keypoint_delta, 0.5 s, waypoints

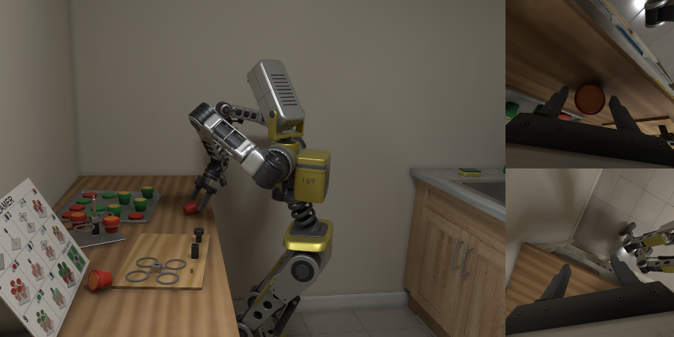R -97 426 2010, 13 98 12, 75 -2 -66, 72. L -204 571 1642, -42 86 -29, 57 0 -82, 74. Base. Camera 607, 1 24 97, 100 -4 0

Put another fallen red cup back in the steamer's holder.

L499503499486500517512500481 B500500500
